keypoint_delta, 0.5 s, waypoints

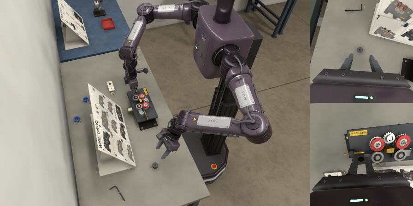R -139 1122 1021, 0 100 -1, 31 -1 -95, 22. L 27 1103 586, -39 90 -19, -44 0 90, 50. Base. Camera 1224, 0 77 63, 100 0 0

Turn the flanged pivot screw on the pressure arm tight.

R500501501470500465527501534 L500500500 B500500500
